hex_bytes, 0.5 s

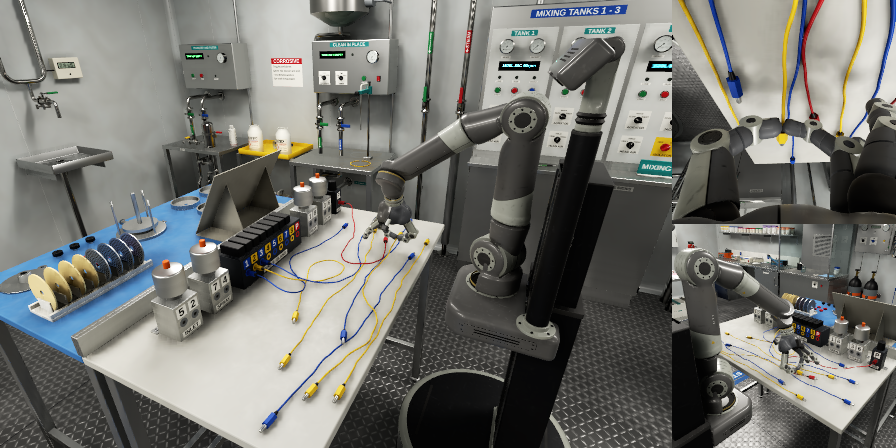R 207 618 1191, 15 94 31, -86 -4 51, 0, tips 0 -15 158, 30 110 168, 0 9 160, -30 109 169. Base. Camera 668, -1 42 91, 100 2 0

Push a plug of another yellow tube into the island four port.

AC49CF67A6668B94C4FF880081F7F680079783A8007E17EF800798839800800800
